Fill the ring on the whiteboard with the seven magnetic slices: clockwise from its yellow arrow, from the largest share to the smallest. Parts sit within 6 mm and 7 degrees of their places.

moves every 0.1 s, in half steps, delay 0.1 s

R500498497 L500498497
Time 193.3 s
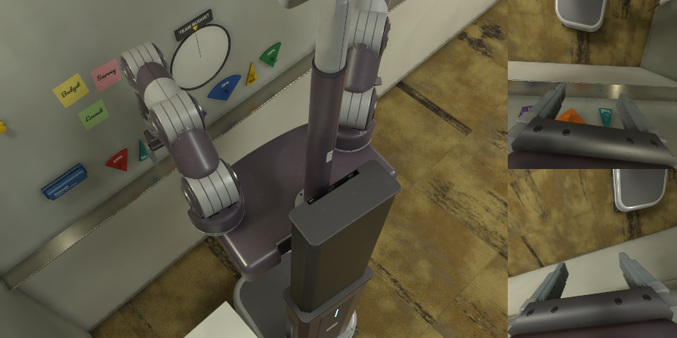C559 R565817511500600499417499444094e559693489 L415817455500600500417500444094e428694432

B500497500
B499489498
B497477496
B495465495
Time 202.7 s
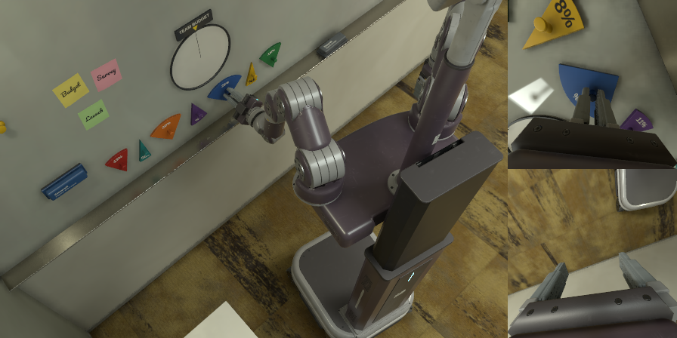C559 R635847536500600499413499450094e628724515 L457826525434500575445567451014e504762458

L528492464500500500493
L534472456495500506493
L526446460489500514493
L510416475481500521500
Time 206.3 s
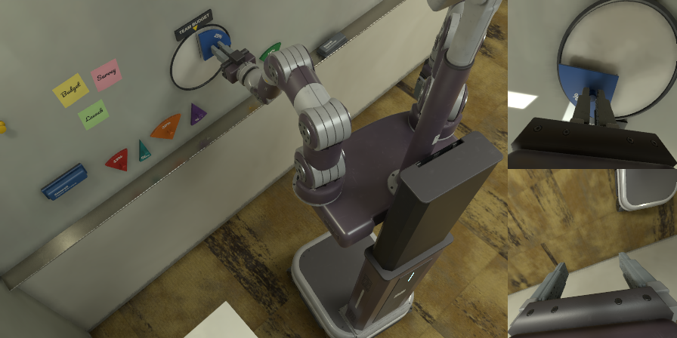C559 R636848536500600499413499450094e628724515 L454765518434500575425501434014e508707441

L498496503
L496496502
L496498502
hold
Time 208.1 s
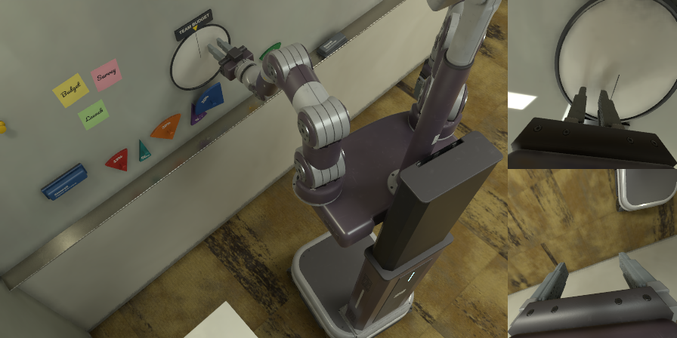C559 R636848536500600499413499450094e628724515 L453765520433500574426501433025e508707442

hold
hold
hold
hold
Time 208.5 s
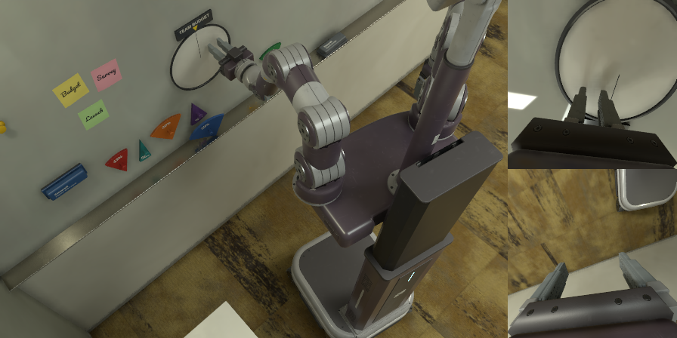C559 R636848536500600499413499450094e628724515 L453765520433500574426501433025e508707442

hold
hold
hold
hold
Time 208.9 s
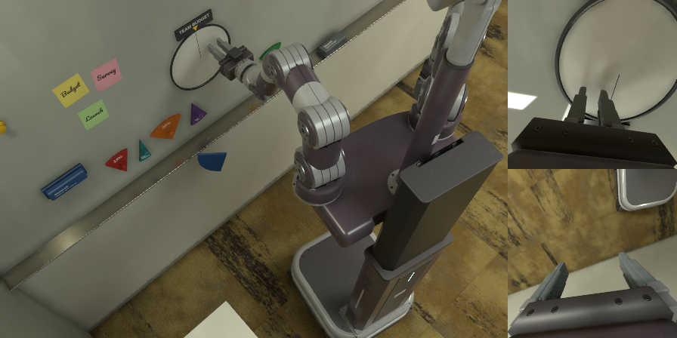C559 R636848536500600499413499450094e628724515 L453765520433500574426501433025e508707442

hold
hold
hold
L521498473
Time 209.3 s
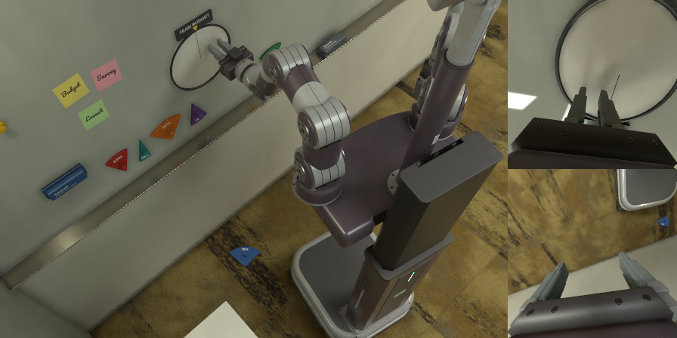C559 R636848536500600499413499450094e628724515 L453765520433500574426501433025e508707442

L538502451
L528518454495502496500
L506540469490502490500
L492576471481504483500
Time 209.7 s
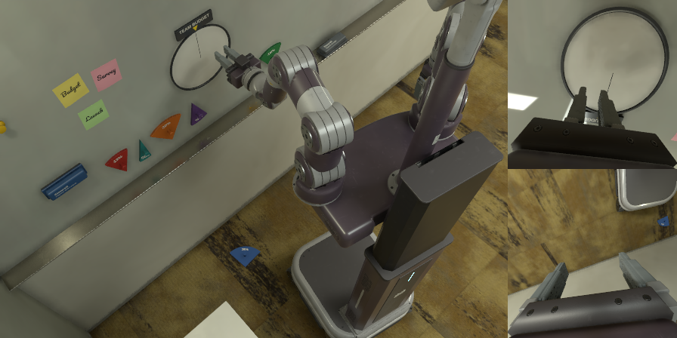C559 R636847536500600499413499450094e628724515 L458771512434507575425501434025e510706438

L487606465471506475500
L486618456465506473500
L488620450465506473500
L484620445465502470500
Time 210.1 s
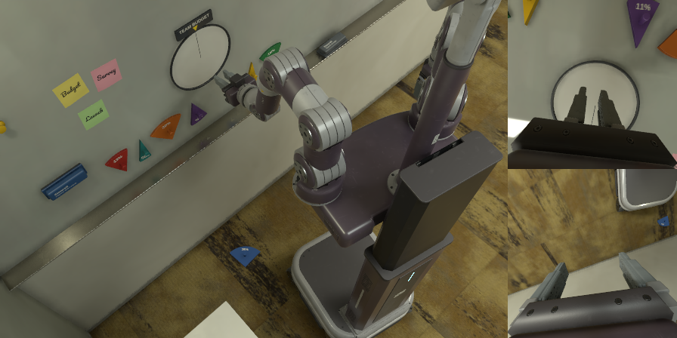C559 R636848536500600499413499450094e628724515 L455793504441533573422500437025e503709439

L477618442465498470500
L471612437465494470500
L467608432465490470500
L465604425465486470500
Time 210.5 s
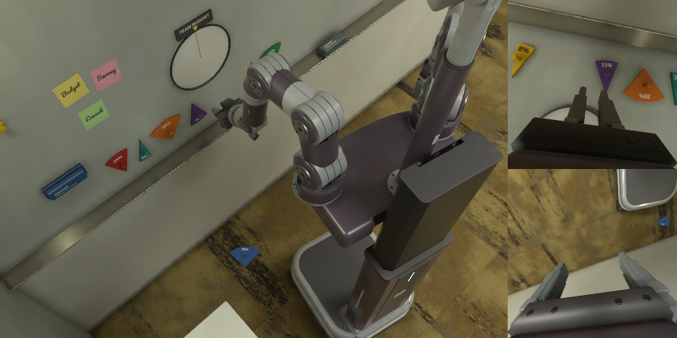C559 R635848536500600499413499450094e628724515 L449820490450566556426501433025e493715441

L468602417464482467500
L479596410466480466500
L491592404467478464500
L503584401468478463500
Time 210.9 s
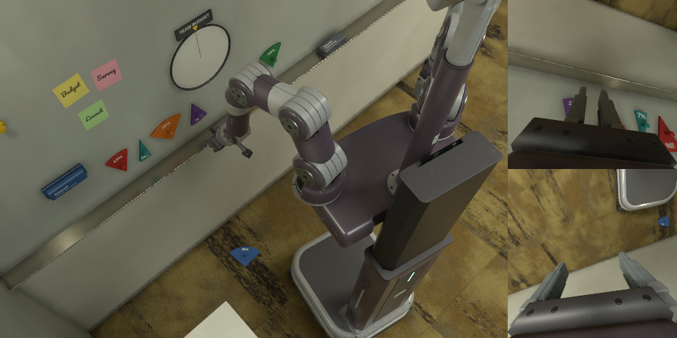C559 R635847536500600499413499450094e628724515 L445841471463587532436501423025e483723440

L511580397468480460500
L520574399469480458500
L526566404469480458500
L526548421474484465500
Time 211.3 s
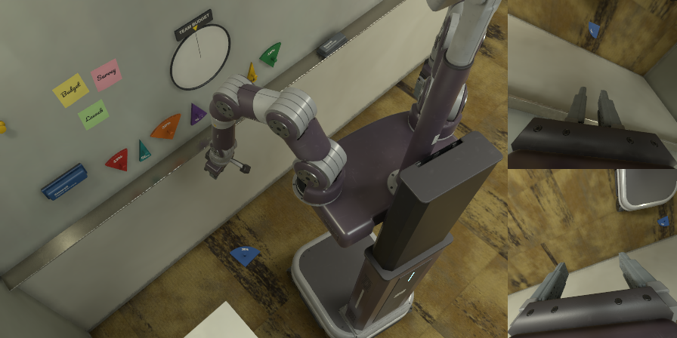C559 R635847536500600499413499450094e628724515 L449855453485598510446501416025e472730438

L521532440482488471500
L514518463490492480500
L506506482e434496527
Le442490533
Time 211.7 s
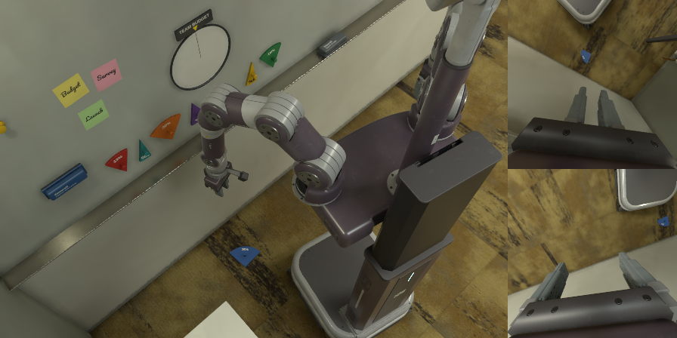C559 R635847536500600499413499450094e628724515 L452859444500600501452501413025e467734436

L501498498e465490526
hold
hold
hold
R501500498 L501500498
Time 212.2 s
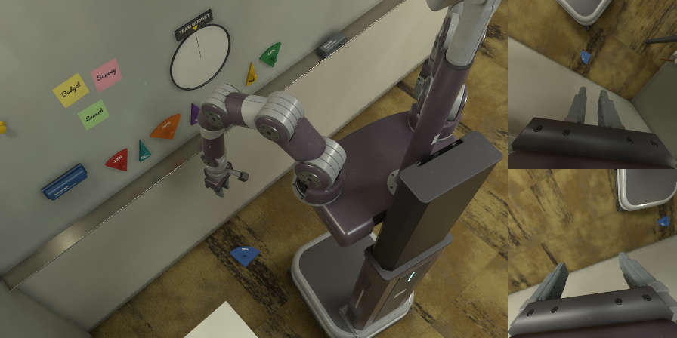C559 R635847536500600499413499450094e628724515 L452859444500600501452500413025e467734436

R501506498e500508500 L501506498e500508503
R501514498e500516500 L501516498e499516502
R500522497e500524500 L500524497e499526502
R498530499e500532500 L498530499e502532501
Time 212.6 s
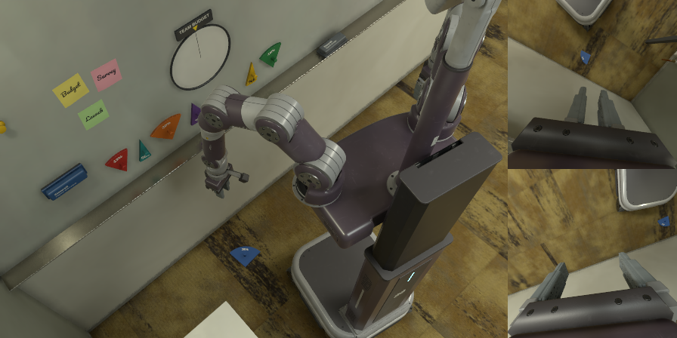C559 R635851536500600499413499450094e628727515 L452864444500600500451500413025e467737436

R498538499e500540500 L500536500e502538501
R501544498e500546503 L501544498e500544503
R501546498e500548503 L501548498e499548502
R501548498e500548503 L500548497e499550502
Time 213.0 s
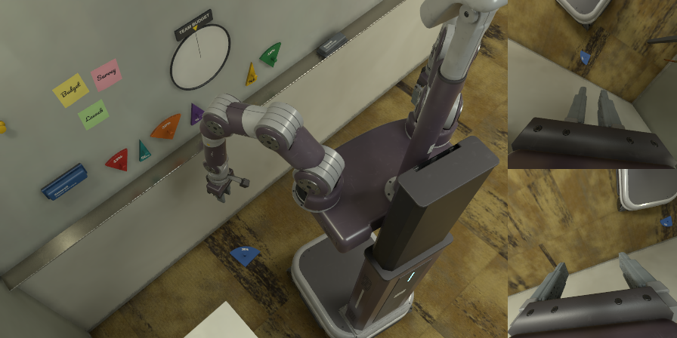C559 R635861536500600499413499450094e628736515 L453874444500600501451500413025e466747436

R500546497e500548500 L500546497e499548502
R501542498e500544500 L498542499e502544501
R501540498e500542500 L501540498e502542501
R501540498e500542500 L501540498e500542503
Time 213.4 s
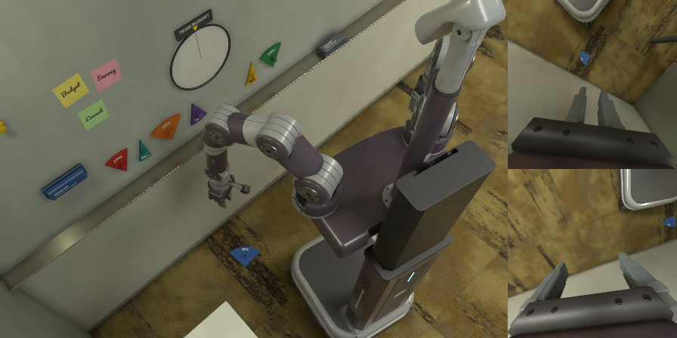C559 R636871536500600499413499450094e628746515 L453883444500600501451500413025e466756436

R498542499e500544500 L501544498e500544503
R498540499e498542499 L500540500e502542501
R501540498e500542500 L500540500e502542501
R501538498e500542500 L500540497e500542500
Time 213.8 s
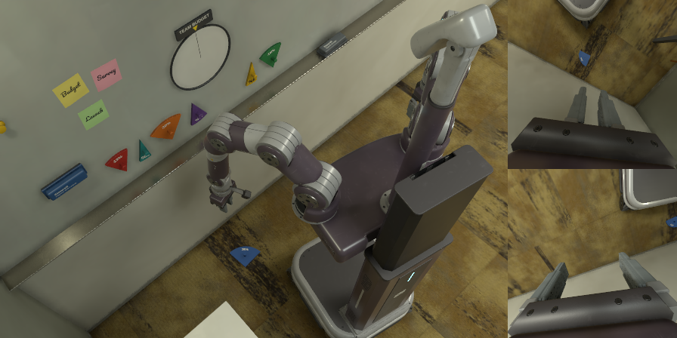C559 R635880536500600499413499450094e628755515 L452892445500600501451500413025e466765436

R501542498e500544500 L500542497e499544502
R500542500e500544500 L501542498e502544501
R500542497e500544500 L501544498e502544501
R500540497e500542500 L500540500e502542501
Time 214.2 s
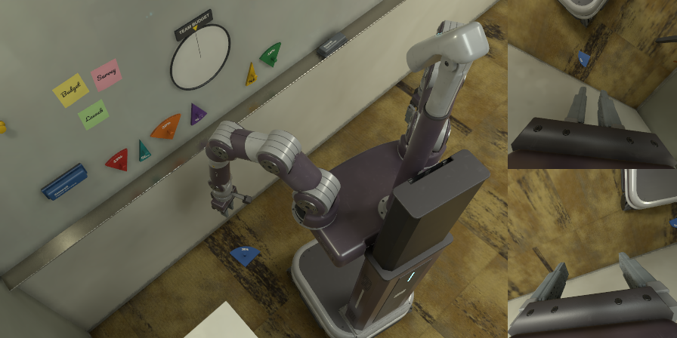C559 R635888536500600499413499450094e628764515 L452900444500600501451500413025e466775436

R501538498e500540500 L501538498e499540502
R500538500e500540500 L501538498e499540502
R500538500e500540500 L500538497e500540500
R500538497e500540500 L498538499e502540501
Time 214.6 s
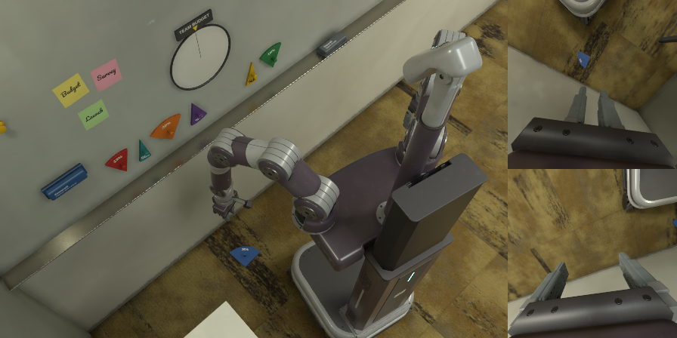C559 R635897536500600499413499450094e628773515 L453909444500600501451500413025e466783436

R500536497e500538500 L500536500e502538501
R501534498e500536500 L501536498e502538501
R501534498e500538500 L501536498e500538500
R501538498e500540500 L501538498e499540502
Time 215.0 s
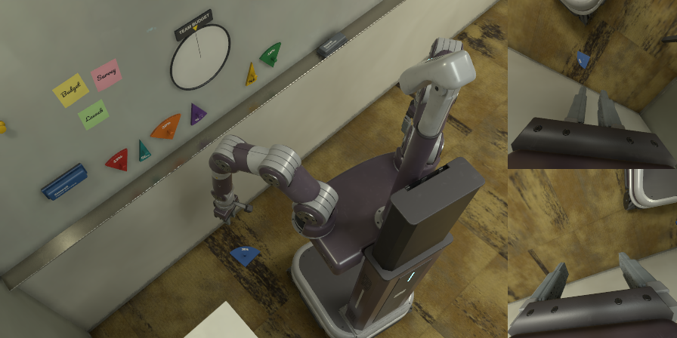C559 R636906536500600499413499450094e628781515 L453918444500600501451500413025e466791436

R500536500e500538500 L500536500e500538503
R498536499e499538502 L498536499e502538501
R498536499e499536502 L498534499e500536500
R501536498e500538500 L501536498e499536502
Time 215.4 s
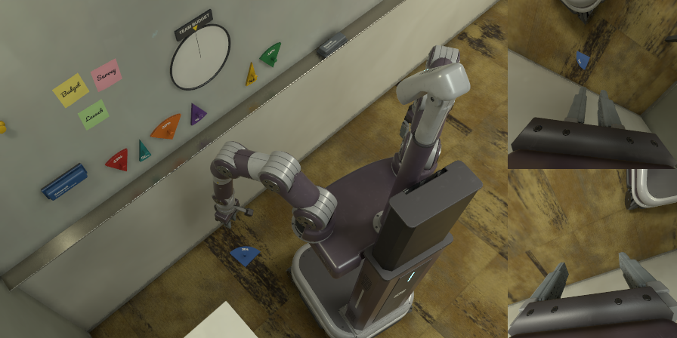C559 R635913536500600499413499450094e628789515 L452925444500600501451500413025e466799436

R501532498e500534500 L501534498e502536501
R501532498e500534500 L501534498e502536501
R501532498e500534500 L500532497e500534500
R500532500e500534500 L501532498e499534502
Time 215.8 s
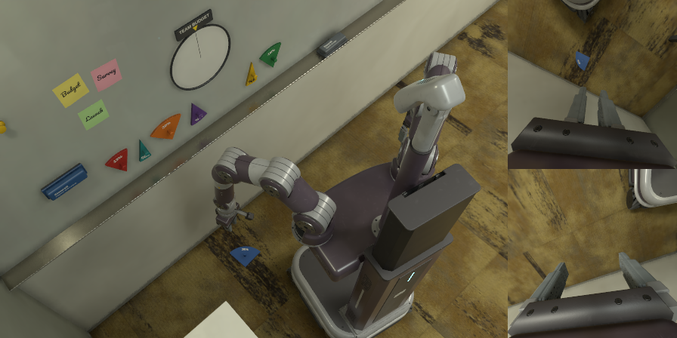C559 R636920536500600499413499450094e628796515 L453932444500600501451500413025e466807436

R498530499e500532500 L500530500e500532503
R500528497e500530500 L500528500e502530501
R501524498e498526499 L500524500e503526500
R500516500e499520494 L501516498e506520499
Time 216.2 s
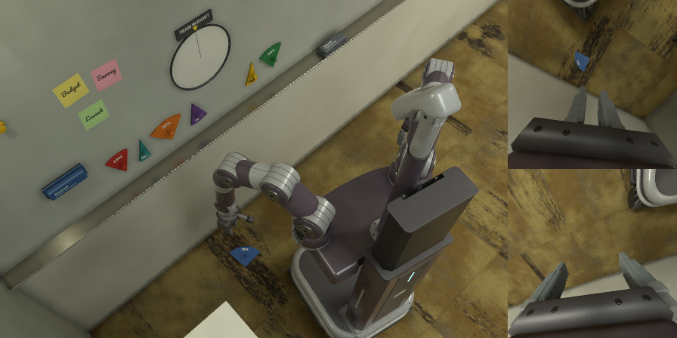C559 R635926536500600499413499450094e628802515 L452938445500600501451500413025e467813436

L501508498e502510501
Re498504499 Le502504501
hold
R501502498
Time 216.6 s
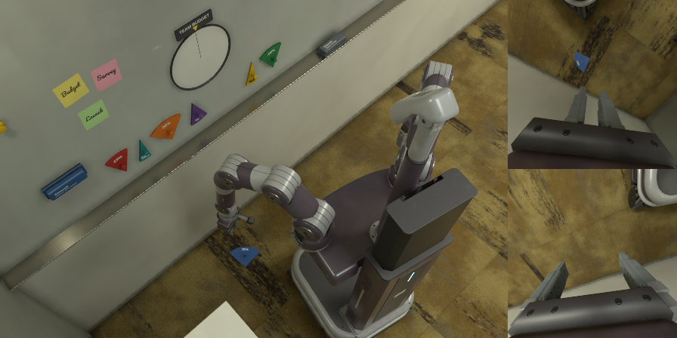C559 R635927536500600499413499450094e628803514 L453939444500600501451500413025e467814436

hold
hold
R500502500e500504500 L500502497e499504502
R500508500e500510500 L500508497e499510502
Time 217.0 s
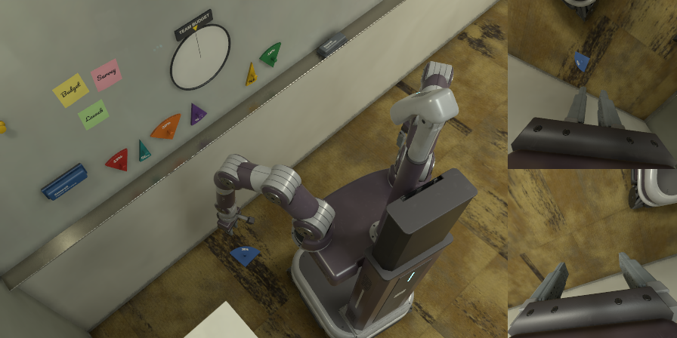C559 R635927536500600499413499450094e628804514 L452939444500600501451500413025e467814436

R500514497e500516500 L500516500e500518503
R500522497e502524501 L500524500e500526503
R500530500e500532503 L500530500e500532503
R500538500e501540506 L500538500e498538503
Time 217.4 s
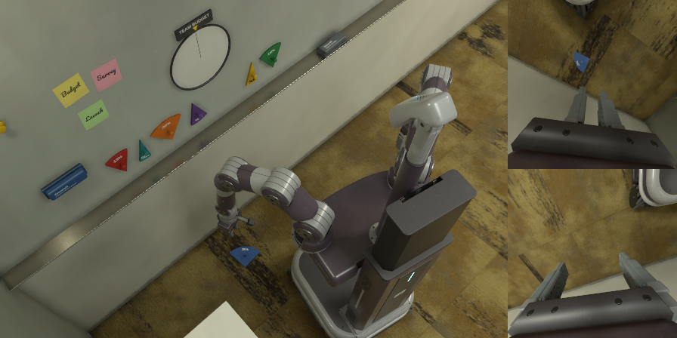C559 R635933536500600499413499450094e628809515 L452945444500600501451500413025e467819436

R501538498e502538504 L501536498e499538502
R501532498e502534501 L501532498e499534502
R501528498e500530500 L501528498e502532501
R498528499e500530500 L501530498e502532501
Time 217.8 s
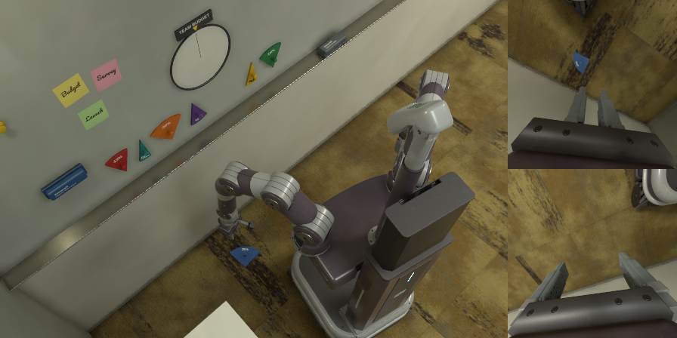C559 R636941536500600499413499450094e628816515 L453953444500600501451500413025e467826436

R498530499e500530500 L498530499e499532502
R501528498e500530500 L498528499e499530502
R501528498e500530500 L501528498e502532501
R500526500e498530499 L501528498e502530501
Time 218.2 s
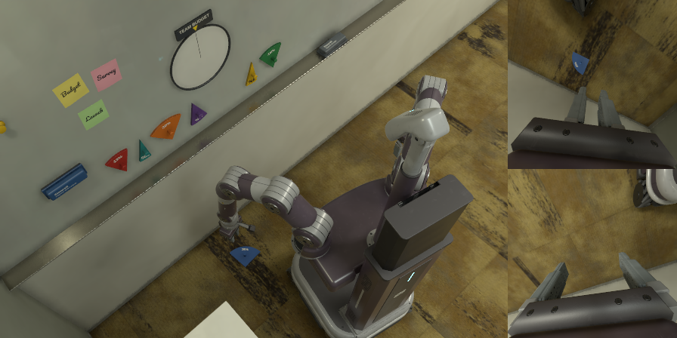C559 R636946536500600499413499450094e628822515 L452958444500600501451500413025e467833436

R498530499e500532500 L500530500e502534501
R501530498e500532500 L500530500e499532502
R501530498e500532500 L501530498e499530502
R500528500e500530500 L501528498e502530501
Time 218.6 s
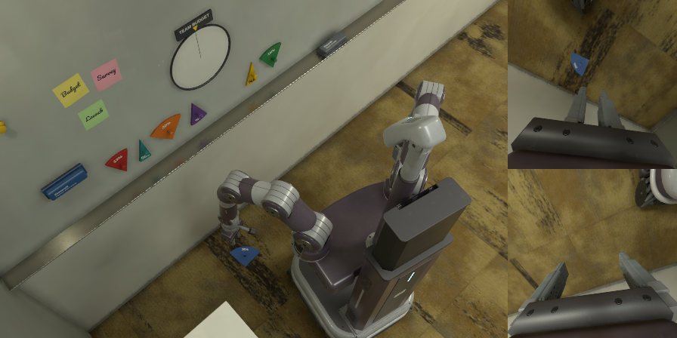C559 R636954536500600499413499450094e628829515 L453966444500600501451500413025e466839436

R498528499e500532500 L501530498e502532501
R500528500e500530500 L500528500e502532501
R501530498e500532500 L498530499e502532501
R501534498e500536500 L498532499e499536502
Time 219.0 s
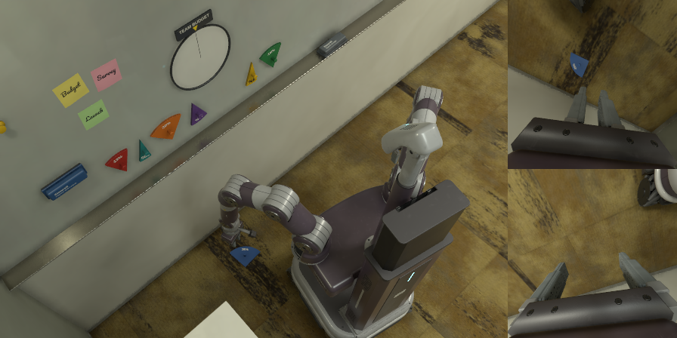C559 R636960536500600499413499450094e628835515 L452972444500600500451500413025e467846436

R500534500e500534500 L500534500e499534502
R500530500e500532500 L500532500e500534503
R500528500e500530500 L501530498e502532501
R500530497e500532500 L501530498e502532501
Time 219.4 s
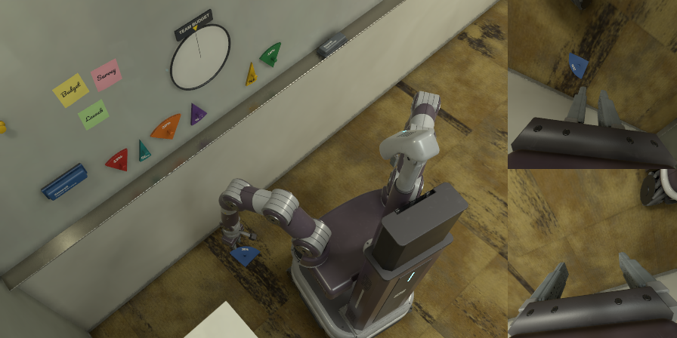C559 R635967536500600499413499450094e628843515 L453979444500600500451500413025e467853436

R500530500e500532500 L500530500e502532501
R500530500e500532500 L500530500e500534503
R500530500e500532500 L500530500e499532502
R501530498e500532500 L498530499e499532502
